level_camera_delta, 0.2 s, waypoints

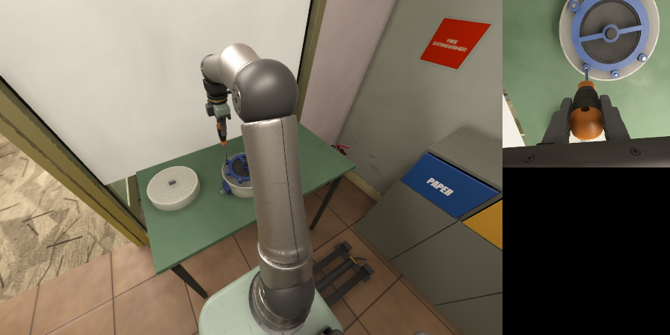R -114 427 603, 0 100 0, 41 0 -91, 31. Base. Camera 723, 0 73 68, 100 0 0

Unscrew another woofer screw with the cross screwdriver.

R501503499500442500490
